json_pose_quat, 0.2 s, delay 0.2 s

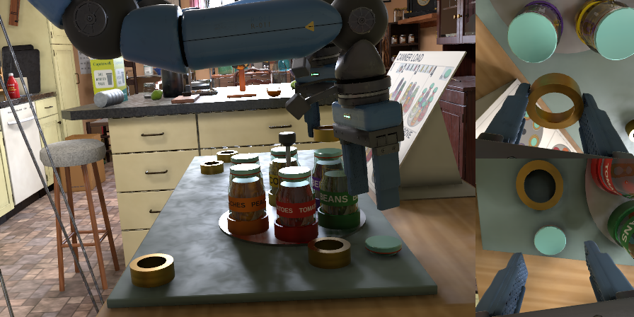R 654 -223 96, 8 3 -100, -32 95 0, 65. L 633 32 141, 8 10 -99, -75 66 0, 54. Base. Camera 511 -882 290, -5 98 -20, 100 4 -7
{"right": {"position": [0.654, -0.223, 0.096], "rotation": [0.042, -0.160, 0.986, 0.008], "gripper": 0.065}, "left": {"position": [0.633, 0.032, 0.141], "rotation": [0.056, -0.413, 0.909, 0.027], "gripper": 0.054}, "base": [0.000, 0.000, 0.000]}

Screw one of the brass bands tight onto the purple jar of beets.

{"right": {"position": [0.661, -0.229, 0.085], "rotation": [0.049, -0.140, 0.989, 0.006]}, "left": {"position": [0.625, -0.030, 0.148], "rotation": [0.051, -0.511, 0.857, 0.033], "gripper": 0.045}}
